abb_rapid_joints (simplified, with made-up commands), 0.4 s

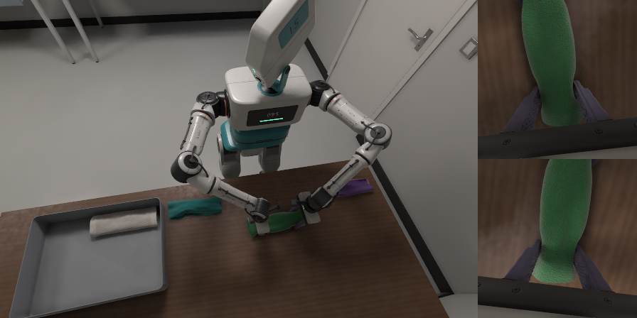R joints 98 25 -119 91 102 -57 -28, 478 -86 819, 0 14 -99, 100 -1 0, 62. L joints 101 22 -124 91 106 -54 -31, 480 82 819, 0 -14 -99, -100 1 0, 62. Torso joints 347. Base. Camera 725 -307 1888, -49 16 -86, 21 98 6
T_ROB_R: MoveAbsJ [98.4,24.6,-119.5,91.4,102.1,-57.0,-28.5], v10, fine, tool0;
T_ROB_R: g_MoveTo 61.7;
T_ROB_L: MoveAbsJ [101.4,22.0,-124.1,90.6,106.5,-53.7,-30.7], v10, fine, tool0;
T_ROB_L: g_MoveTo 61.9;
Set_torso [347.3];
Set_base [0.0,0.0,0.0];

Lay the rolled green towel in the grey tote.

T_ROB_R: g_MoveTo 51.7;
T_ROB_L: g_MoveTo 51.9;
